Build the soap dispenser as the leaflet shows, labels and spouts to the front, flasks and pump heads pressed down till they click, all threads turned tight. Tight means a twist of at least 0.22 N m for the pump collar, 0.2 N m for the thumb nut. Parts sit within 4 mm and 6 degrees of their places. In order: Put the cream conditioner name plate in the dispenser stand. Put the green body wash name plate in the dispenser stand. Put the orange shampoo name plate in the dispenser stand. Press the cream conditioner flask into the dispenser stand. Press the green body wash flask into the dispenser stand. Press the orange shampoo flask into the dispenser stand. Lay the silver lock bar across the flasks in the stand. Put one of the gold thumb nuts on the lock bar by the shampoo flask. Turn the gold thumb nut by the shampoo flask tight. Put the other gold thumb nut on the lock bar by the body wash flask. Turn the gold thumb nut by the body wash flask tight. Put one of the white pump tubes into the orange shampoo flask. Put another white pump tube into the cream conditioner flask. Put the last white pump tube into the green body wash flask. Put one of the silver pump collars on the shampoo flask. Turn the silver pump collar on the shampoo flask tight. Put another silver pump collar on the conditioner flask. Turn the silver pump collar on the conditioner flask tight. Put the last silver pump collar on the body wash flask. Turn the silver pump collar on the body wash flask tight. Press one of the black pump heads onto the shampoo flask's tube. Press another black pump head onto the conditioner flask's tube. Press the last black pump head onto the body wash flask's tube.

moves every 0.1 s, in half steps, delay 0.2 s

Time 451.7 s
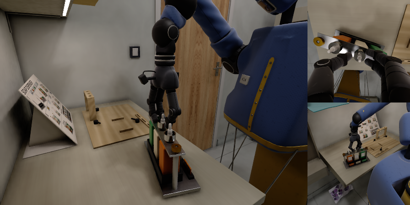C518 R508556378500600500437500577037t500470677i515529679m485529678e524410473

R503500501500398500500e526480481
R503500501500398500500
R504500500500412500500
R502500499500450500500
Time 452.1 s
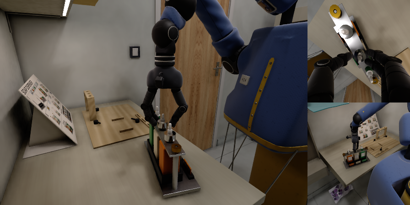C518 R508557378500600500401500512037t500470677i515529679m485529678e530405469

hold
hold
hold
R504498498500502500500t500505500i500494500m500496501
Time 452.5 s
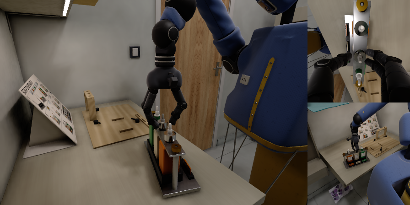C518 R508557378501600500402501480037t500470677i515529679m485529678e532404468

R504498498500504500500
R502498499501508502500t500505500i500494499m500495500
R502498499501510502500t500502500i500498500m500498500
R504498498500516500500t500502499i500497499m500498499e496504500
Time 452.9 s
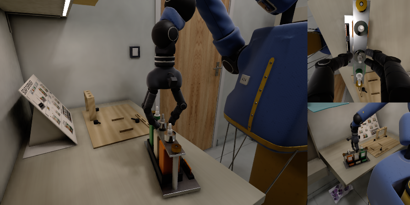C518 R508557378501600500402501482030t500474677i515525679m485526679e532404468

R504498498500528500500t500505498i500495498m500496498
R502498499500548500500t500503499i500496499m500497499
R502498499500566500500i500496499
R503498496500582500500t500503499i500496499e471522513
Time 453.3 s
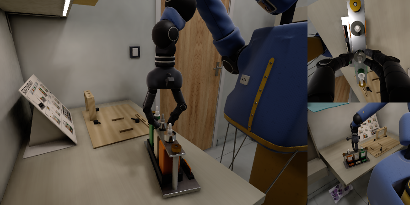C518 R508557378500600500400500499026t500476676i515524678m485524678e530406469

R503498496500594500500t500505498i500495498m500497499
R503498496500600500500t500506498e466526513
R501498497500600500500t500506498i500494498m500496499
R501498497500600500500t500507498e468526513
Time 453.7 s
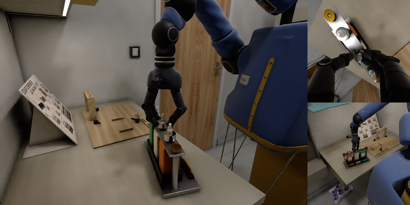C518 R508557378500600500420500560025t500476676i515524678m485523678e523410473

R501498497500600500500t500508498i500493498m500496499
R499498498500600500500
R499500498500600500500e472528511
R500498500500600500500
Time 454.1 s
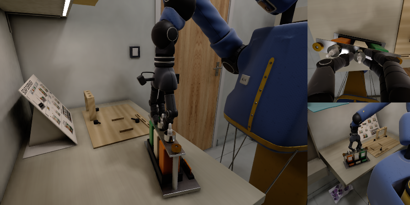C518 R507557378500600500482500598025t500476676i515523678m485522677e516416476

R502498499500600500500
R500500500500600500500e473528510
R500498500500600500500
R503498501500600500500
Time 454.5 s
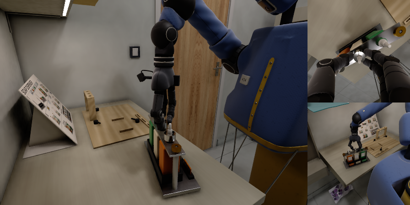C518 R507558378500600499554501584025t500476676i515523678m485522677e511422479

R501500502500598500500e476528506
R501498502502598499500
R503498501502600499500e480526504
R503500501500600500500
